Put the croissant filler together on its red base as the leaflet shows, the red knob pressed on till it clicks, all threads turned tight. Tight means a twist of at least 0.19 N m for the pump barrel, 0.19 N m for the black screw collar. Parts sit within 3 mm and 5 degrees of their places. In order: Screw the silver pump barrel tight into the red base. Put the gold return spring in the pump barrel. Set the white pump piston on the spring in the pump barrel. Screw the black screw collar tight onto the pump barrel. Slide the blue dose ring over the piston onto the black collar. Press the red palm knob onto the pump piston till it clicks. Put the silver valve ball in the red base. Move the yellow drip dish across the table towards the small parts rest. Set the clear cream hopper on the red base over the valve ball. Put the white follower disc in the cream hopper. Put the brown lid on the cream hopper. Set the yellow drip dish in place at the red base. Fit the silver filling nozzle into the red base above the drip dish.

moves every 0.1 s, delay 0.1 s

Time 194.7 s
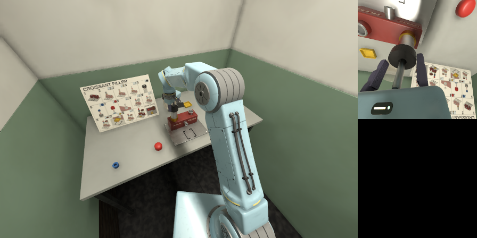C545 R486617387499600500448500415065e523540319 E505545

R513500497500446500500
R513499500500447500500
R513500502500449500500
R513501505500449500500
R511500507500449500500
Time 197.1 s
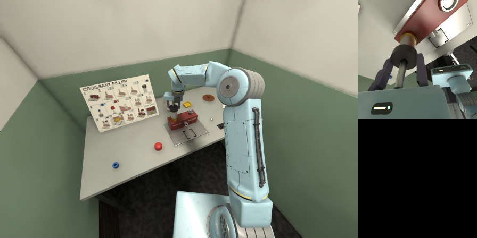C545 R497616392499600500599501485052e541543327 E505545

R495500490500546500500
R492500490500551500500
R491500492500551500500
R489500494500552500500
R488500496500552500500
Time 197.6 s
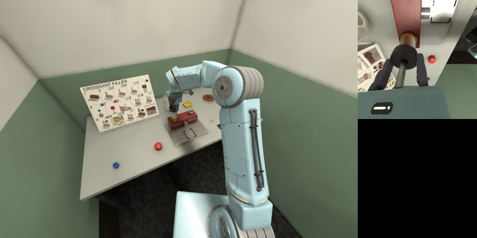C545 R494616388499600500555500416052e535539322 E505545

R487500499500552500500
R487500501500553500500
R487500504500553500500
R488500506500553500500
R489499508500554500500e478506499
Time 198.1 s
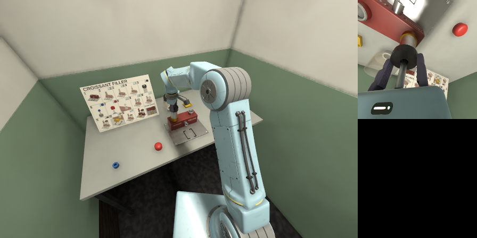C545 R488617387499600500461499408052e526539320 E505545

R491499510500555500500
R493499512501554500500
R495499513501554500500
R498499513500553500500
R501499514500554500500
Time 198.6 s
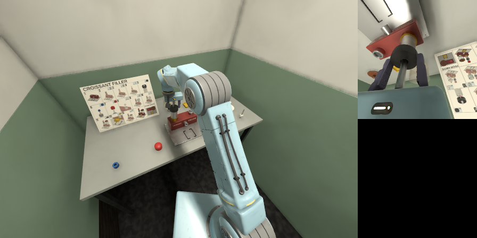C545 R484617391499600500403499475052e516543320 E505545

R503499513500555499500
R506499512500554499500
R508499510500553499500
R510499509500554499500
R511499506500554499500
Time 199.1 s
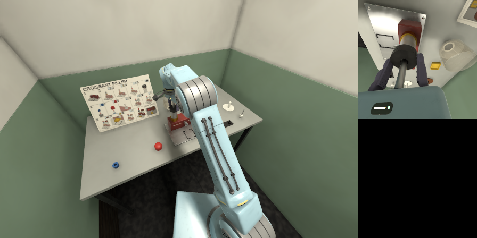C545 R486617398499600500435499576052e510548322 E505545

R512499504500554499500
R512499501499555499500
R512499499499553500500
R511499496499554500500
R511499494499555500500
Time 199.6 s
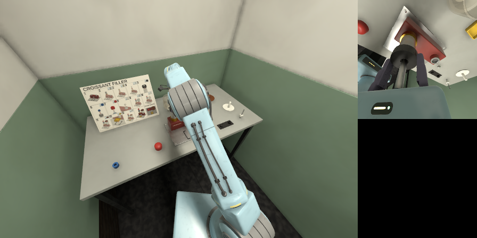C545 R492617400499600501530500596052e505549320 E505545

R509499491499554500500
R507499490499555500500
R504499488499554501500
R502499488499553501500
R500499489499545501500
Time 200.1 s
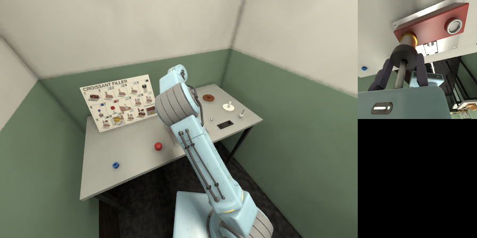C545 R496617396500600501594500534052e497549314 E505545

R499499492499534501500e482509492
R498498495499521501500e486509496
hold
hold
R499498500500499501512
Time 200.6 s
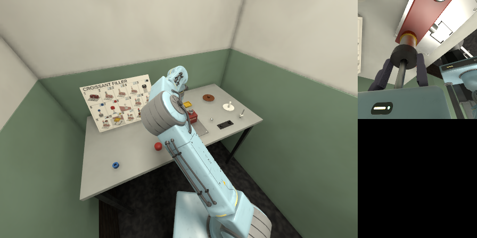C545 R496617391500600500596500470052e489553311 E505545

hold
R499499500
hold
hold
R501500502500492500500
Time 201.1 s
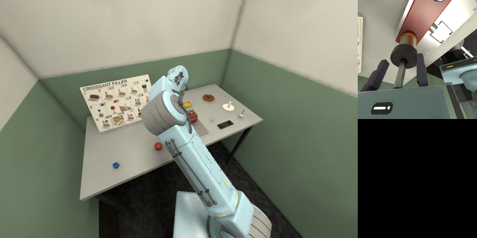C545 R496617391500600500596500471065e489553311 E505545

R503500504500480500500
R503501508500466500500
R501501512500453501500
R497500514500447501500
R495500513501446500500
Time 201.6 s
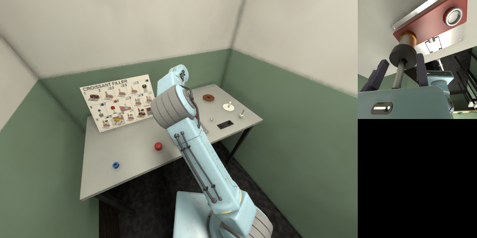C545 R497617395499600500596501528065e495551314 E505545

R492500511501446500500
R490499510500447500500
R488500508500446500500
R487500505500447500500
R487500502500446500500
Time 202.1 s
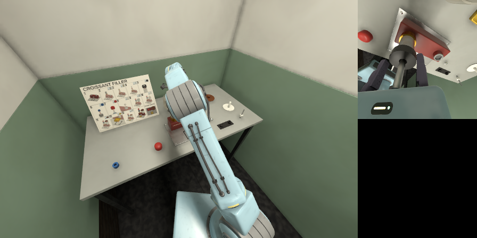C545 R492617400499600500528500596065e504550321 E505545

R486500499500446500500
R487500496500446500500
R488499494500447500500
R489500492500447500500
R491500490500446500500
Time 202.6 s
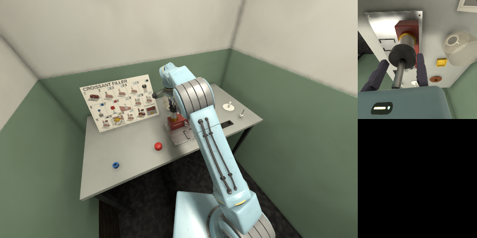C545 R485617399499600500441500580065e509549322 E505545

R493500488500447500500
R496500486500447500500
R499500486500446500500
R502499486500446500500
R504500486500446500500
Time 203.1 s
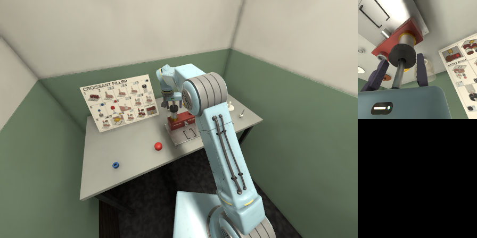C545 R483616392499600500402499482065e515544320 E505545

R506500487500446500500
R509500490500447500500
R511500492500447500500
R513500494499446500500
R514500497500446500500
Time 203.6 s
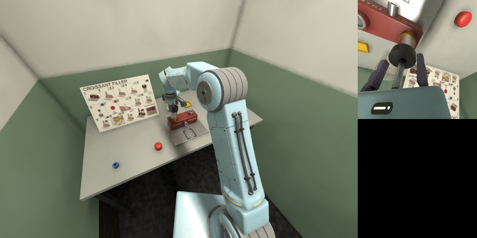C545 R487617386499600500463500407065e525539319 E505545

R514500500500447500500
R513500501500448500500
R513500504500448500500
R512500507500448500500
R509500509499450500500
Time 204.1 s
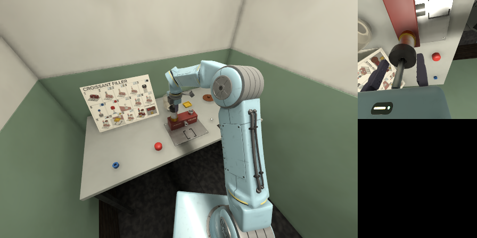C545 R494616387500600500558501418065e535538321 E505545

R507500511499451500500
R506500511500455500500
R504500509500463501500
R501500506500474500495
R498500504500487500500
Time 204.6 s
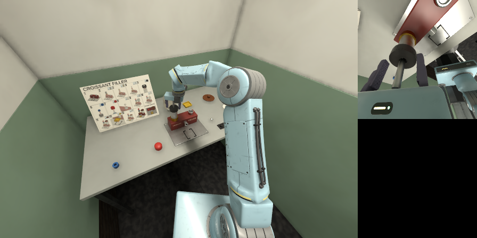C545 R497616392499600500599501485065e541542326 E505545

R496500501500496500460
R498501500500500500460
R500501500500501500460
R500501500500500500490
R500501500500500500490
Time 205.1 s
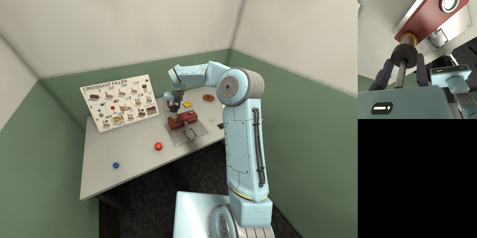C545 R497616393499600500600501492051e541543327 E505545

R500501500500500500490
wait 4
R500501497500512500500
R499501494500525500500
R497501492500538500500
R495500490500546500500
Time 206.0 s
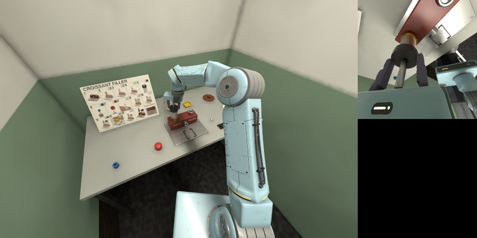C545 R496616392499600500597501474051e540542326 E505545

R493500491500549500500e484492488
R491500492500551500500
R489500494500552500500
R488500495500552500500
R488500498500552500500
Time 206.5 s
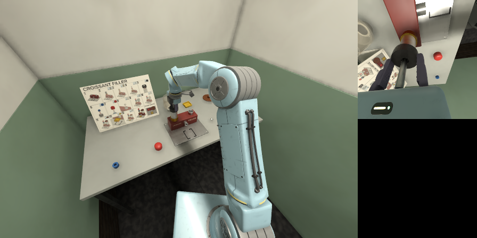C545 R492616387499600500538500407051e532539321 E505545

R487500500500553500500
R487500503500554500500
R488500506500554500500
R489500508500556500500
R490500510500556500500
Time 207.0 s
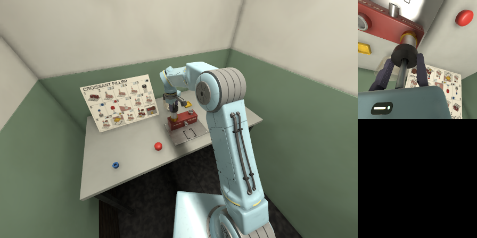C545 R486616388499600500443499418051e523540319 E505545

R493500512500555500500
R495500513500556500500
R498499514501556500500
R501499513501555500500
R503499513500555499500
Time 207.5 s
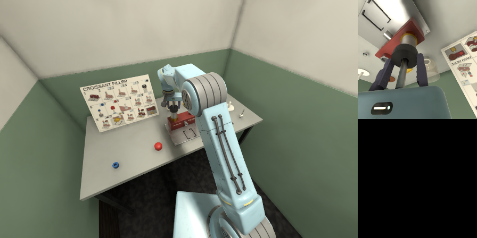C545 R484617393499600499400499499051e514544321 E505545

R506499512500556499500
R508499510500555499500
R510499508500556499500
R511499506500556500500
R512499503500556500500
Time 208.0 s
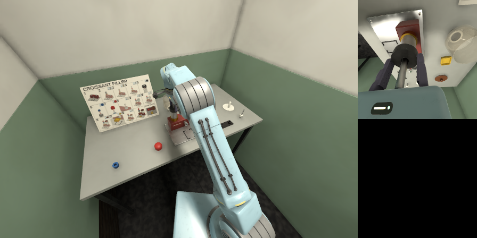C545 R487617399499600500458499591051e508548321 E505545

R512499501499556500500
R512499498499556500500
R511499495499556500500e485502492
R510499493499556500500
R508499491499556500500
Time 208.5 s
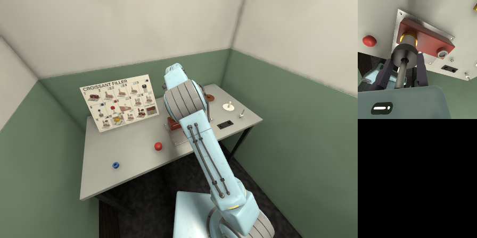C545 R493617399499600501548500588051e502549319 E505545

R506499489499555500500
R504499489499550501500
R502499491500538501500
R500499494500528501500
R500499495500521501500
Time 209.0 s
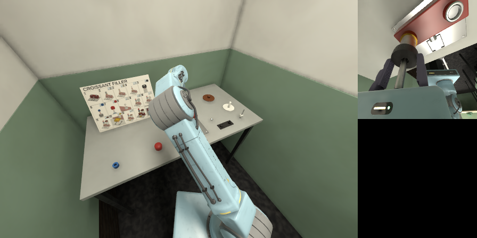C545 R497617394500600500600500509051e494551313 E505545

R500499496500516501500
R500499497500513501500
R499499497500510501500
R499499498500507501500
R500499498500505501500
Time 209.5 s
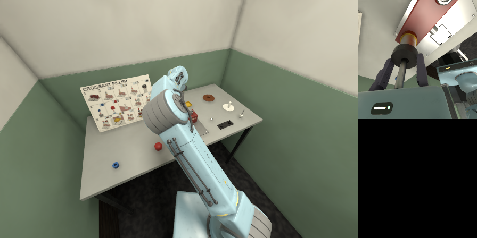C545 R496617392500600500597500476051e490552311 E505545

R500499499
hold
hold
R500499500500501500511
R500500500
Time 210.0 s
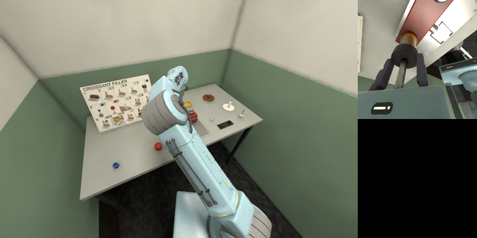C545 R496617391500600500596500472051e490552311 E505545

R501500499
R502500499
R502500499
hold
hold
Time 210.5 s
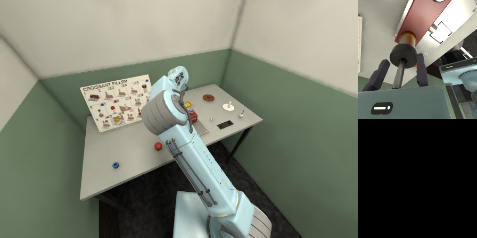C545 R497617391500600500596500471062e490552311 E505545

hold
R500499500
R500496500
R498491499500499500500
R495487497500497500486
R487486492500493500500
R479488486500489500500
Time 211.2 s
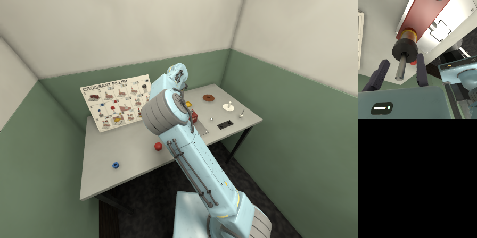C545 R495613390500600500597500474060e490551310 E505545

R469497478500483500500
R462506473500479500500
R459514470500477500500
R460518469500477500500
R459521468499476500500
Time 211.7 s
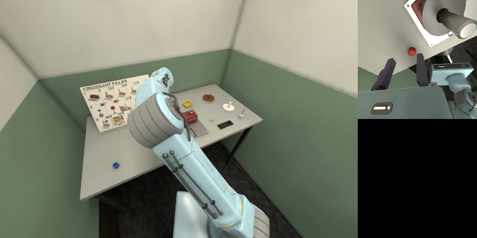C545 R477615377500600501599500510048e487546298 E505545

R459521468499476500500
R459522468500476500500
R460521468500476500500
R459522467500476500500
R459521468500476500500
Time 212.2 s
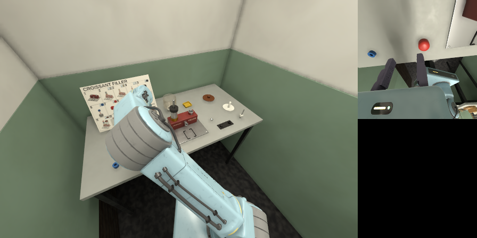C545 R455627359500600500585500553048e481547287 E505545

R459521468500476500500
R459521468500476500500
R459521467500476500500
R459521467500475500500
R460520469499476501500
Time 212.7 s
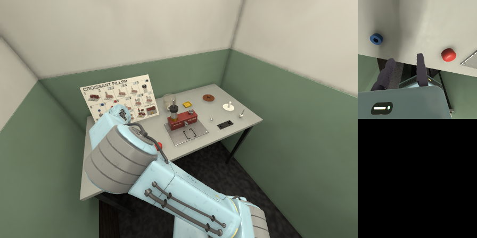C545 R433638341501600500553499585048e473551280 E505545

R462520471499478501500
R468517475500482500500
R477512481500486500500
R486507489500491500500
R493504495500496500500
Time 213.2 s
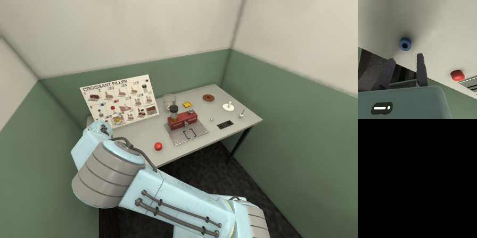C545 R416647327500600500520500598048e467558275 E505545

R497501498
hold
hold
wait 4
R499503499
R498507499
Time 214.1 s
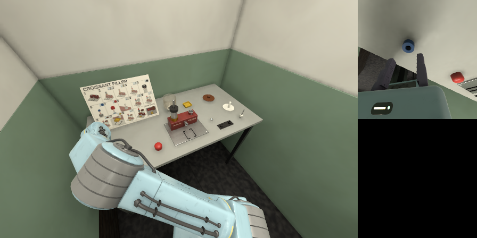C545 R415648327500600500519500598048e466559275 E505545

R498515498
R498521498
R499522498500499500500
R499517499
R500511500
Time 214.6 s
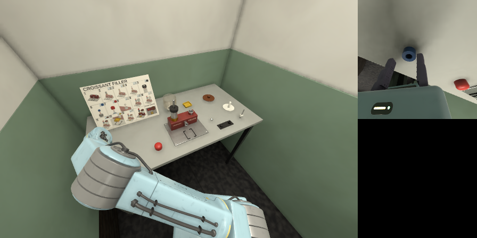C545 R414656326500600500518500598048e463563275 E505545

R500506500500500500488
R500502499
R500501497
hold
hold
